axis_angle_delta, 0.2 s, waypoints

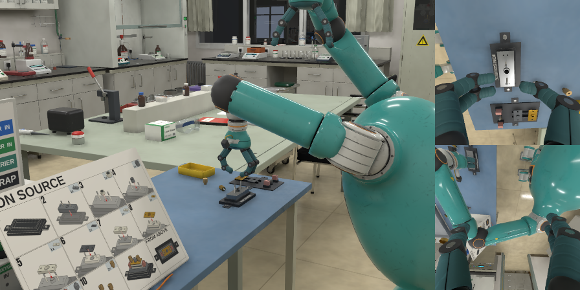R 283 64 507, -3 26 -97, -99 -15 -1, 126, tips 0 -75 146, 12 74 147, -12 74 147. L 512 -4 85, 1 0 -100, 99 -11 1, 36, tips 0 27 130, 12 -26 131, -12 -26 131. Base. Camera -202 1351 567, 49 -84 -24, -87 -50 -1

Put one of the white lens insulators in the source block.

right position: 0.0 0.0 0.0; middle: 0.0 0.0 0.0
left position: 0.0 0.0 1.5; rotation: 0.62 0.76 -0.17 0.2; gripper: 3.6; thumb: 0.0 0.0 0.0; index: 0.0 0.0 0.0; middle: 0.0 0.0 0.0
base: 0.0 0.0 0.0
